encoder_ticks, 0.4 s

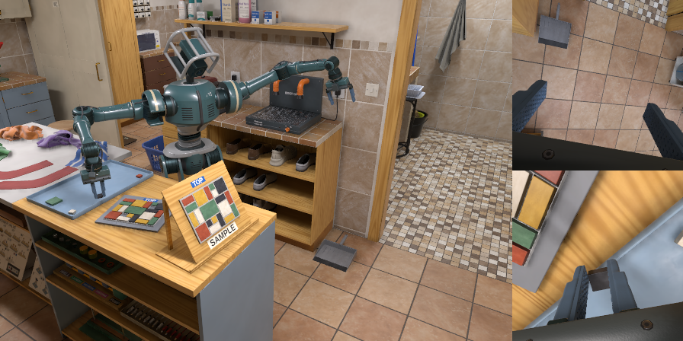R joints 60 94 -71 94 -89 79 -1, 347 -556 922, 0 1 -100, 2 -100 -1, 23. L joints -23 116 25 57 94 -88 -82, 417 693 1183, 13 34 -93, 85 45 28, 110. Torso joints 405. Base. Camera 1971 -665 1756, -79 43 -44, 48 88 0
2732,3114,1241,3115,1041,2950,2036,23,1784,3369,2332,2693,3123,1046,1119,110,405,0,0,2048

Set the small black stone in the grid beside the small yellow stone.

2783,2941,1269,2997,973,3025,2282,18,1784,3369,2332,2693,3123,1046,1119,110,405,0,0,2048
